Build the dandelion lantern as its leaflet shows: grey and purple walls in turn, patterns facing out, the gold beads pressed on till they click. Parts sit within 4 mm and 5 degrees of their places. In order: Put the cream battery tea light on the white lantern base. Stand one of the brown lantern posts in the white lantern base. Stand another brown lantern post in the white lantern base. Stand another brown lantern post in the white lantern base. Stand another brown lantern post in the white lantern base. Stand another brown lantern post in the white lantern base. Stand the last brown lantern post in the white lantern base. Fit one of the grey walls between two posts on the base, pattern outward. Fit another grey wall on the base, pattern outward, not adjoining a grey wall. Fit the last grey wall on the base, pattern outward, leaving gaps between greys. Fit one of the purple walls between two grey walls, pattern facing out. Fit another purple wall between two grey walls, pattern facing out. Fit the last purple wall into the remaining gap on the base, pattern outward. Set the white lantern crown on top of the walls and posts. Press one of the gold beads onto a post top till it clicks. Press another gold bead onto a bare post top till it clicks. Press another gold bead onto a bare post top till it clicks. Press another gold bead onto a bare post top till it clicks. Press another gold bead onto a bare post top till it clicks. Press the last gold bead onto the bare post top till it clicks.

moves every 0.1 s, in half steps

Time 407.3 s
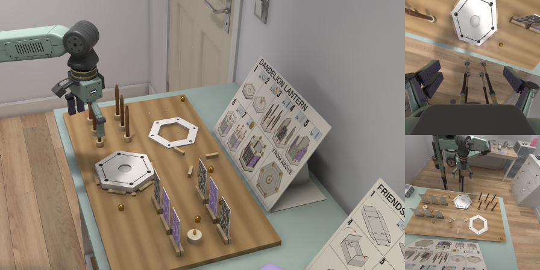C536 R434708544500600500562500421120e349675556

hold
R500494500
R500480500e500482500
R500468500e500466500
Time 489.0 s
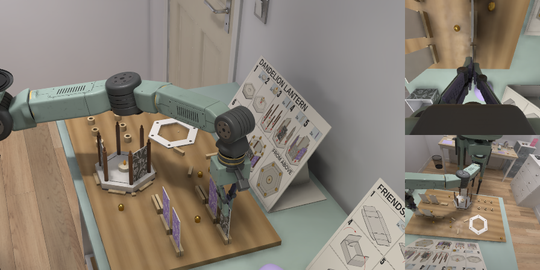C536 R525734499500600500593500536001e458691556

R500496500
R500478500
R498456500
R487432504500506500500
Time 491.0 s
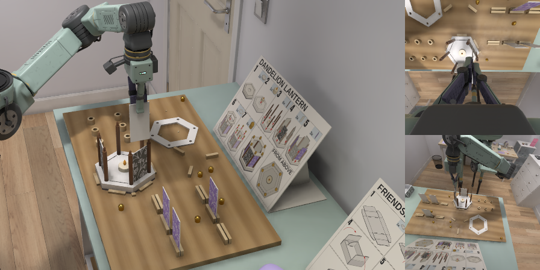C536 R466695550501600500531500405001e421672616

R456496597500562502500e410496559
R459502600500560502500e400494554
R466512593500554500500e412506545
R478546562502538500500e429510533
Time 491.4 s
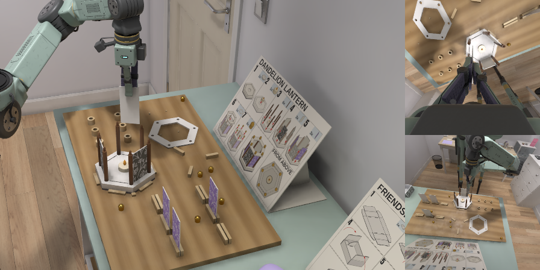C536 R458697570501600499489499401001e401673628

R492582529502518502500e459522525
R499600510e483538522
R500600502e493548521
R500586500e496542518
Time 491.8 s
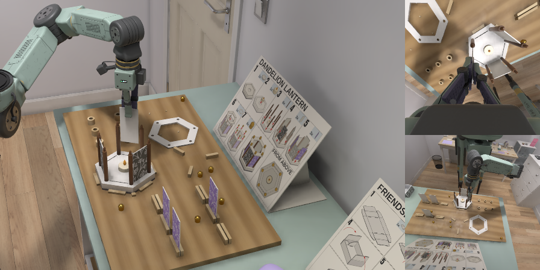C536 R457716573500600500484500401001e395680633

R500566500
R500542500
R500526500
R500512500
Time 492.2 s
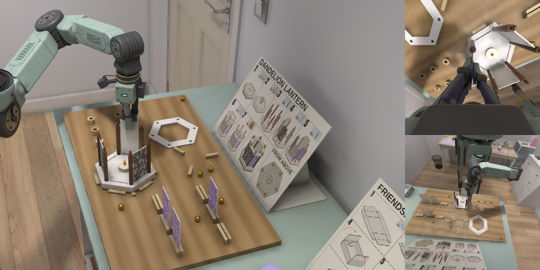C536 R457727573500600500485500401001e395685635

hold
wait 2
R500504500
R502508500
R502510500
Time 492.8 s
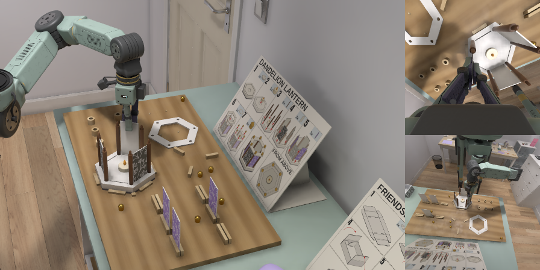C536 R457727573500600500485500401001e395686635

R500508500
hold
hold
hold
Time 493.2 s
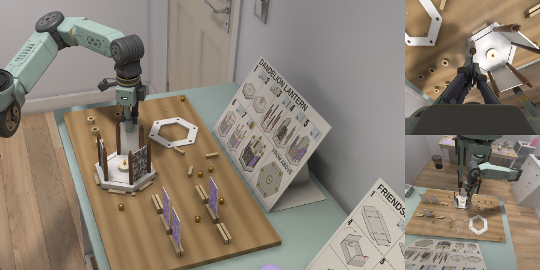C536 R457729573500600500485500401001e395686635

R500510500
R500520500
R500520500
R500514500
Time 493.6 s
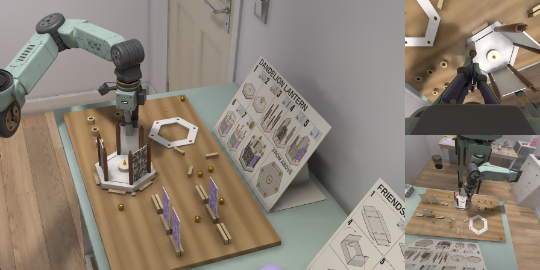C536 R457732573500600500485500401001e395688635

R500508500
hold
hold
R502502500500500500530
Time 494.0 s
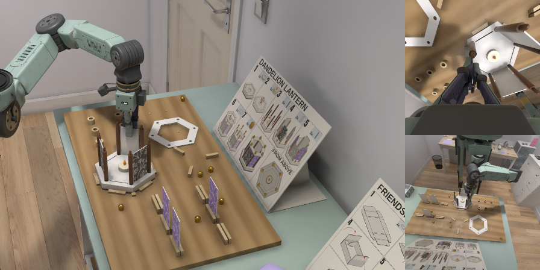C536 R457733573500600500485500401001e395688636

hold
R500502500
hold
hold
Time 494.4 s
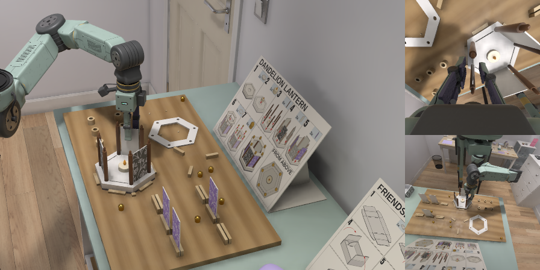C536 R457733573500600500485500401032e395689636

hold
hold
hold
R500484500
R500456500
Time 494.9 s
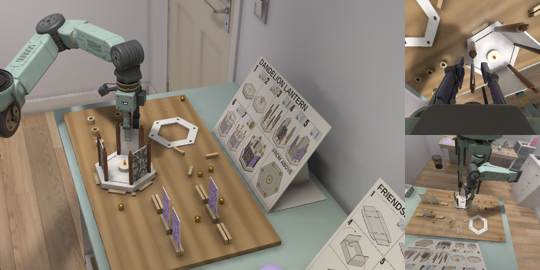C536 R457732573500600500485500401036e395688635

R505436489500490500500
R512432465500472500500
R521446442500452500500e535428460
R530470425500434500500e546430451
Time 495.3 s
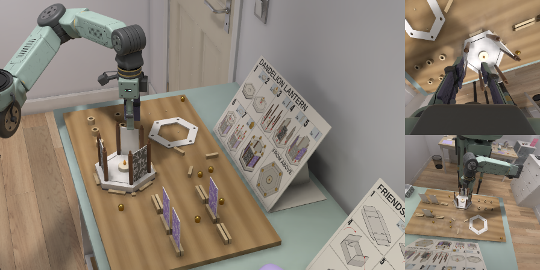C536 R460718566500600500505500400036e399676630

R535486416500424500500e567462452
R536494410498422500500e585494452
R535498412498422500500e581498450
R535500412500420500500e580498444
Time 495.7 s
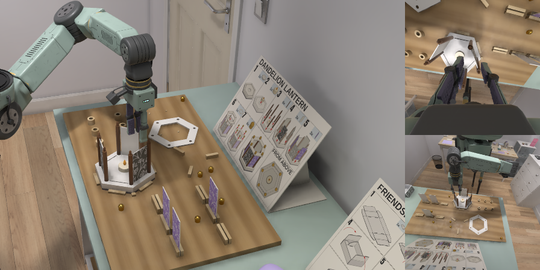C536 R468716547499600500559500419036e416671619

R535502412500420498500e578508441
R536504410498420498500e574512439
R535506412498420498500e565506436
R533508413500422498500e559502431
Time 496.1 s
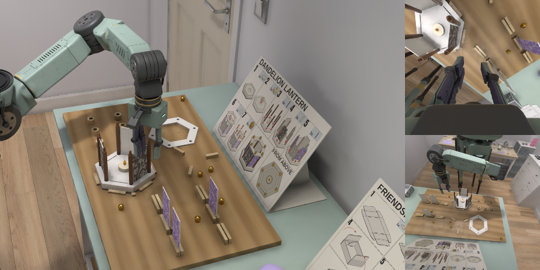C536 R475717527500600500594500467036e432672604

R533512411500422500500e558506427
R535516414498422500500e549504428
R532522425498432498500e542514439
R523528444498450498500e534524456
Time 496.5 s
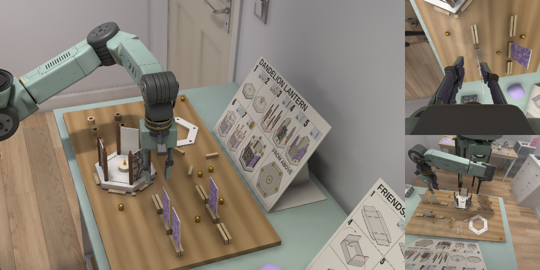C536 R483720508499600500597501523036e444673588

R512526467498470498500e519518476
R505512489500486498500
hold
R500500502
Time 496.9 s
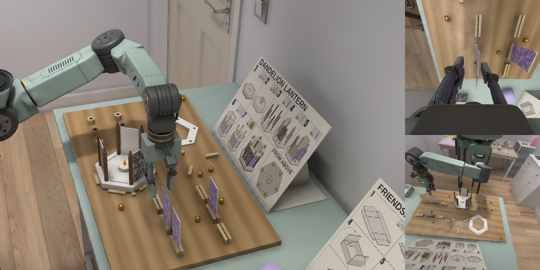C536 R484723504500600501593500536036e446675585

hold
hold
R512506503498500500480
R521518507
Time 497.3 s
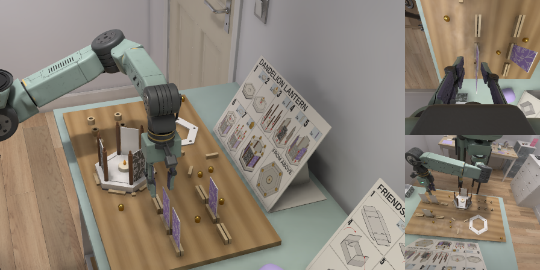C536 R485724504500600500593500536036e446676585

R519534508
R510542503500502500500
R502538500
R500530500
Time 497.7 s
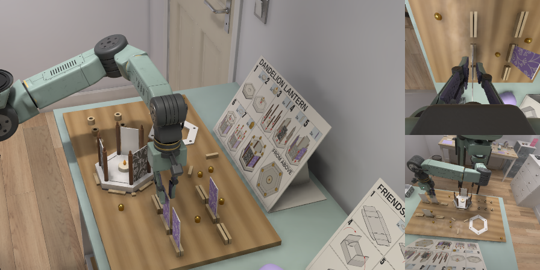C536 R488732505500600500593500536016e448680586

R500516502
hold
hold
hold
R500500500500500500484
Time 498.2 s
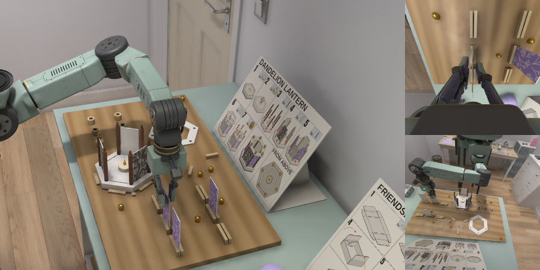C536 R488734505500600500593500536016e448681586

hold
hold
hold
hold
